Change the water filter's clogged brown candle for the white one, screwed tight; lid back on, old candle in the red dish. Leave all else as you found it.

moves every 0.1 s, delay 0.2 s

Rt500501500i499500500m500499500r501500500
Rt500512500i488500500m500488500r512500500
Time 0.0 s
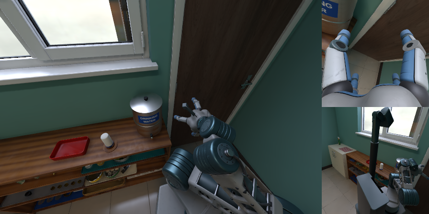C542 R544607346506562578600495496160t500407658i593500658m500593658r407500658e569595250

R500499500e497499496
Rt500511500i489500500m500489500r511500500e497500495
R500499500t500510499i490500499m500490499r510500499
Rt500511500i489500500m500489500r510500500
Rt500511500i489500500m500489500r511500500
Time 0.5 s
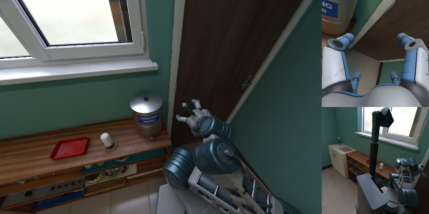C542 R544607346506562578600495496144t500419658i582500658m500582658r418500658e569595249

Rt500512500i489500500m500489500r511500500
Rt500511500i489500500m500489500r511500500
Rt500511500i489500500m500489500r511500500
Rt500512500i489500500m500489500r511500500
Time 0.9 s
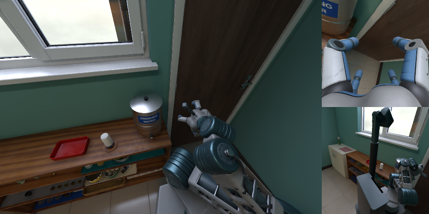C542 R544606346506562578600495496119t500432658i570500658m500570658r430500658e568595249

R500496500t500512500i489500500m500489500r511500500e500496500
R500488500t500512500i489500500m500489500r511500500e500489500
R500481500t500512500i488500500m500488500r512500500e499482499
R500479500t500512500i488500500m500488500r512500500e499479499
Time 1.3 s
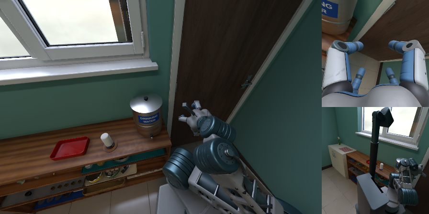C542 R544606346506562578600495496091t500447658i557500658m500557658r443500658e568595249

R500481500t500512500i487500500m500487500r513500500e501480500
R500486500t500506500i487500500m500487500r513500500e502486501
Rt500504500i494500500m500494500r506500500
Ri498500499m500498499r502500499
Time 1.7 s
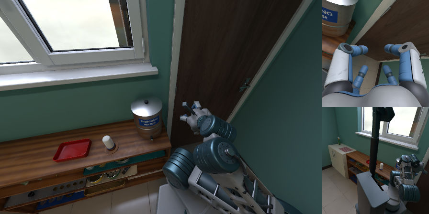C542 R544606346506562578600495496059t500463658i542500658m500542658r458500658e568594249

Ri498500500m500498500r503500500
hold
hold
Rr501500500
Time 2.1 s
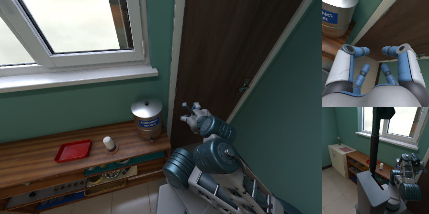C542 R544606346506562578600495496052t500465658i536500658m500536658r464500658e568595249

B500500504
B500500510
B500500516
B500500522
B500500527
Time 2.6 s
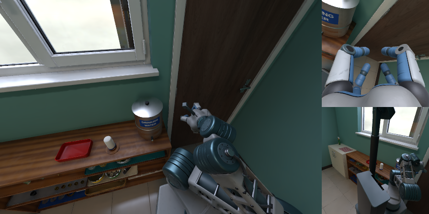C542 R544606346506562578600495496051t500465658i535500658m500535658r466500658e568595249

B500500532
B500500537
B500500543
B500500548
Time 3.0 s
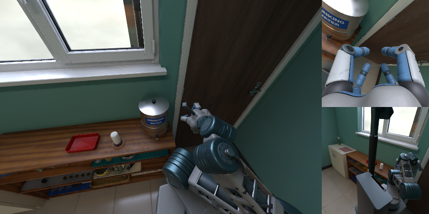C542 R544606346506562578600495496051t500465658i535500658m500535658r466500658e568595249

R499500500 B500500552
B500500556
B500500560
B500500564
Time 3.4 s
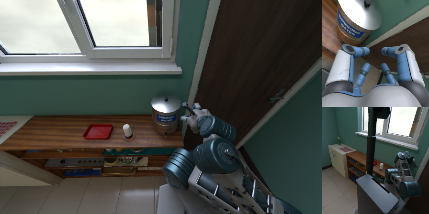C542 R544606346506562578600495496051t500465658i535500658m500535658r466500658e568595249

B500500567
B500500571
B500500574
B500500576
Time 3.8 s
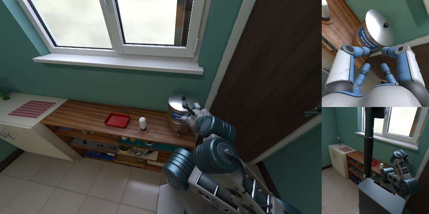C542 R544606346506563578600495496051t500465658i535500658m500535658r466500658e568595249

B500500578
B500500581
B500500582
B500500583
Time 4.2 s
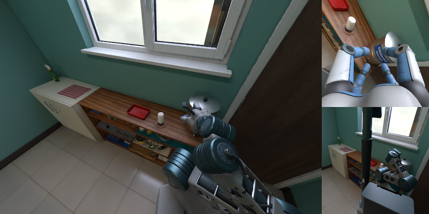C542 R544606346506563578600495496051t500465658i535500658m500535658r466500658e568595250

B500500583
B500500584
B500500584
B500500583
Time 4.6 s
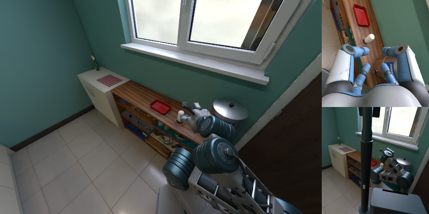C542 R544606346506563578600495496051t500465658i535500658m500535658r466500658e568595250

B500500581
B500500580
B500500578
B500500576
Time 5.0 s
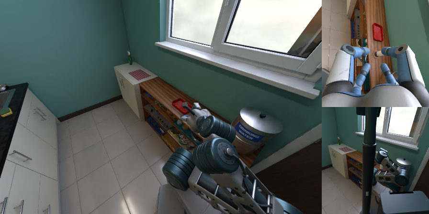C542 R544606346506563578600495496051t500465658i535500658m500535658r466500658e568595249

B500500573
B500500570
B500500567
B500500563
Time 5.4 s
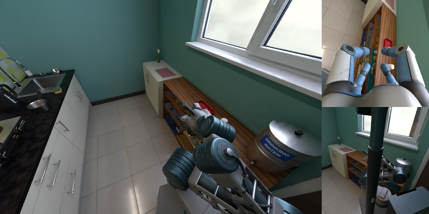C542 R544606346506563578600495496051t500465658i535500658m500535658r466500658e568595250

B500500559
B500500555
B500500551
B500500546
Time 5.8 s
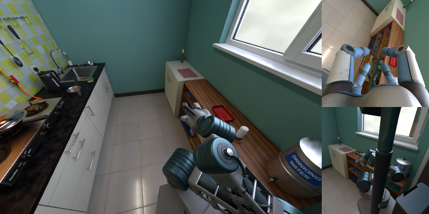C542 R544606346506563578600495496051t500465658i535500658m500535658r466500658e568595250

B500500540
B500500535
R501500500 B500500530
B500500525
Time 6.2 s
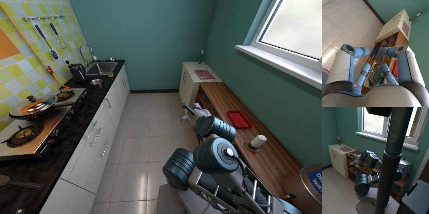C542 R544606346506562578600495496051t500465658i535500658m500535658r466500658e568595249

B500500519
B500500513
R501500500 B500500508
hold
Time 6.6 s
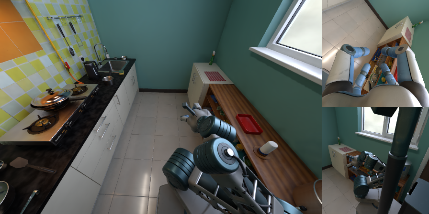C542 R544606346506562578600495496051t500465658i535500658m500535658r466500658e568595249

hold
hold
B502500500
B509500500
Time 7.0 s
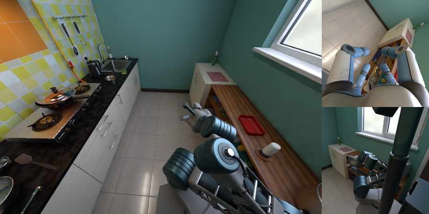C542 R544606346506562578600495496051t500465658i535500658m500535658r466500658e568595249

B521500500
B533500501
B544500501
B552500501
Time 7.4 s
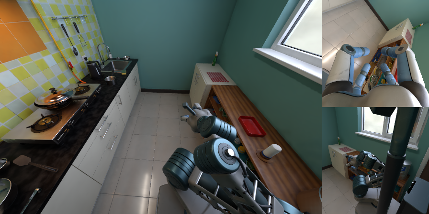C542 R544606346506562578600495496051t500465658i535500658m500535658r466500658e569595252

B558500501
B560500502
B560500502
B556500502
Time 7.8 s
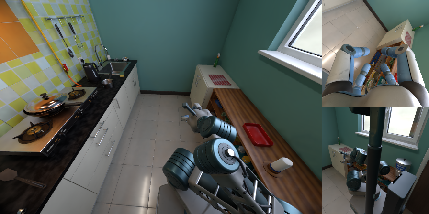C542 R544606346506562578600495496051t500465658i535500658m500535658r466500658e568595249

B550500501
B541500501
B531500501
B518500500
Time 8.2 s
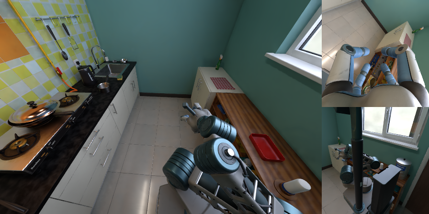C542 R544606346506563578600495496051t500465658i535500658m500535658r466500658e568595249

B506500499
B501500495
B501500488
B503500479
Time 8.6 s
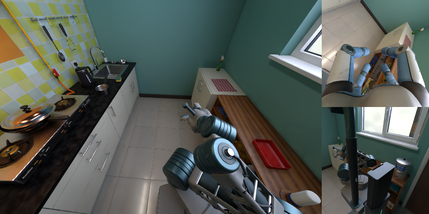C542 R544606346506563578600495496051t500465658i535500658m500535658r466500658e568595249

B504500472
R501500500 B505500466
B506500460
B507500454
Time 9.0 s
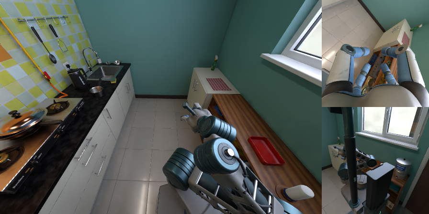C542 R544606346506562578600495496051t500465658i535500658m500535658r466500658e569595249

B508500448
B509500443
R501500500 B509500438
B510499433
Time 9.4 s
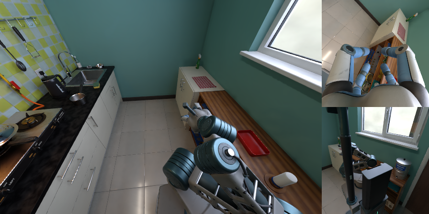C542 R545606346506562578600495496051t500465658i535500658m500535658r466500658e569595249

B511499429
B511499426
B511499423
B512499421
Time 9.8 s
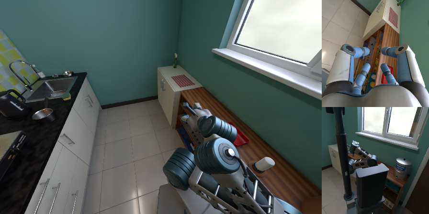C542 R545606346506563578600495496051t500465658i535500658m500535658r466500658e569595249

B513499420
B513499419
B512499418
B512499419
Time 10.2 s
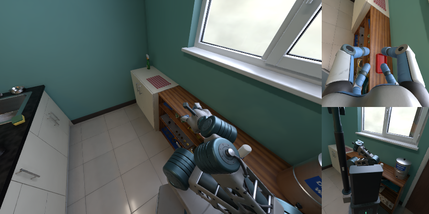C542 R545606346506563578600495496051t500465658i535500658m500535658r466500658e569595249

B512499420
B512499422
B511499425
B511499428
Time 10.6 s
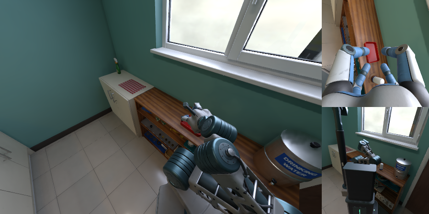C542 R545606346506563578600495496051t500465658i535500658m500535658r466500658e569595249

B510499432
B510499436
B509499441
B508499446
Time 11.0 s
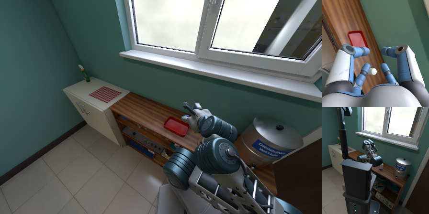C542 R545606346506563578600495496051t500465658i535500658m500535658r466500658e569595249

B507499452
B507499458
B506499464
B504499470
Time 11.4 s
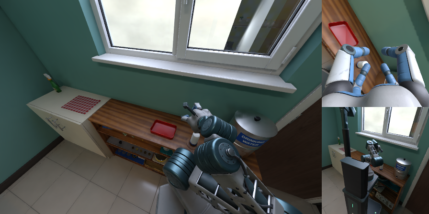C542 R545606346506563578600495496051t500465658i535500658m500535658r466500658e569595249

B503499477
B502499485
R499500500 B501499492
hold
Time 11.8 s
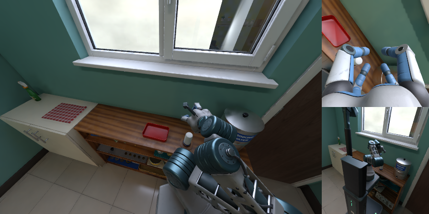C542 R545606346506562578600495496051t500465658i535500658m500535658r466500658e569595249

hold
R500500501
hold
R500500500
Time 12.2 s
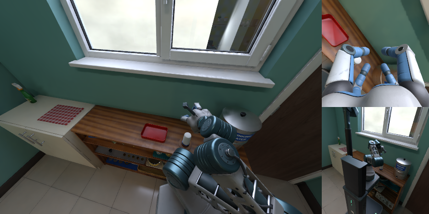C542 R545606346506562578600495496051t500465658i535500658m500535658r466500658e568595249

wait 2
B500500500
R501499501
R502496502500500499500
R505493504499500497500e495490497
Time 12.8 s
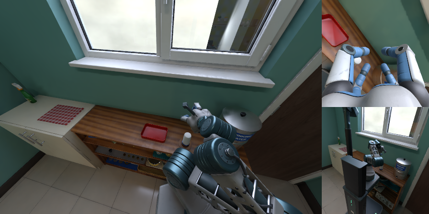C542 R545606346506562578600495496051t500465658i535500658m500535658r466500658e569595249

R508490506498500496500e492485495
R511487509498500495500e490481496
R514484512497499493500e488477497
R518483514496499492500e486473499
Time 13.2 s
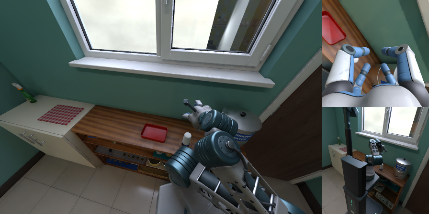C542 R547603348509564576599491496051t500465658i535500658m500535658r466500658e567591248

R522484517495499492500e485471502
R527486518493499492500e484470507
R532488519492499492500e485470512
R537491520491499493500e487471516
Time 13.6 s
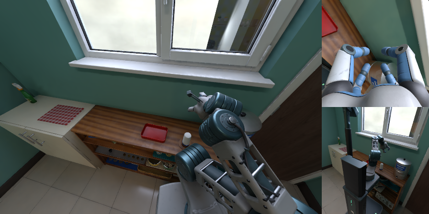C542 R557595355517569570597477499051t500465658i535500658m500535658r466500658e559576249

R543495518490499494500e491472520
R549499516489499495500e497474524
R553502512489499496500e503477526
R556506508489499497500e508480526
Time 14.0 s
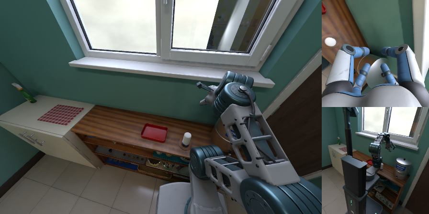C542 R576593363523578558595468505051t500465658i535500658m500535658r466500658e554563258

R557508502489499498500e513483525
R557510497490499500500e517487523
R553510493491499501500e520490519
R548510490492500501500
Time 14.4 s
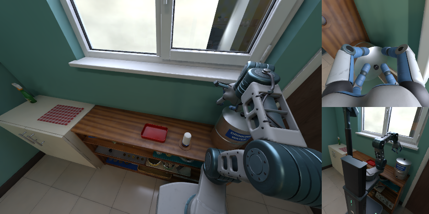C542 R600597364524587544594468512051t500465658i535500658m500535658r466500658e560555270

R541510489493500501500
R533509489495500501500
R524506491497500501500
R514503494498500501500
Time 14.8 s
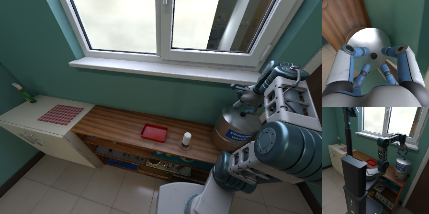C542 R617601360522591535594471516051t500465658i535500658m500535658r466500658e566553275

R506501498
hold
R499500500
hold
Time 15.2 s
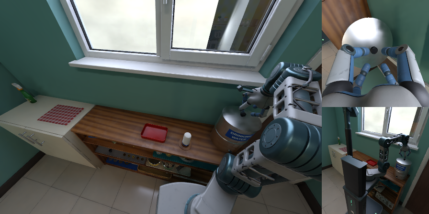C542 R623602358521592533595473517051t500465658i535500658m500535658r466500658e570552276

Rt500501499i498500499m500498499r501500499
R501505502498500501500t500504499i493500498m500493498r506500498
R503512504496500503500t500503500i497500500m500497500r503500500
R504520507493500504500t500504499i494500498m500494498r506500498
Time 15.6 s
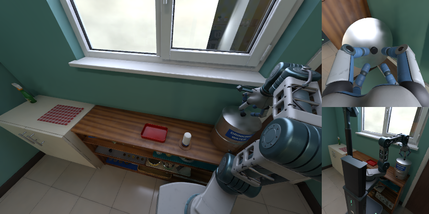C542 R622603358521593532595473517048t500467657i533500657m500533657r467500657e570552277

R505524508492500505500t500501501i499500501m500499501r500500501
R504523508493500504500t500502499i496500499m500496499r503500499
R504521506496500503500t500508497i488500496m500488496r511500496
R503517504t500501500i499500500m500499500r501500500
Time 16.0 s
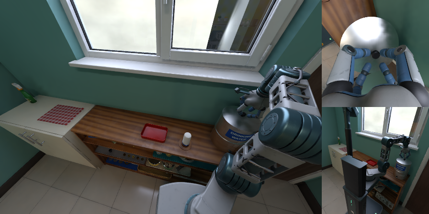C542 R624611360515596523596481519041t500470657i529500657m500529657r470500657e574552284

R502513502500500500500t500506498i491500497m500491497r509500497
R501507501t500497502i503500502m500502502r497500502
Rt500502499i496500498m500495498r504500499
R500501500t500502500i495500498m500494498r504500499
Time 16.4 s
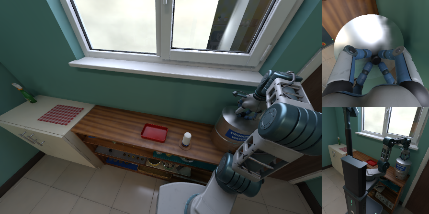C542 R625618362513597520597483520029t500475655i523500655m500524656r477500655e577552288

Rt500503499i492500497m500492497r507500498
Rt500503499i492500497m500491497r507500497
Rt500503499i491500497m500491496r507500497
R499494500t500503499i490500496m500490496r508500496
R499486500t500504499i490500496m500490496r509500496
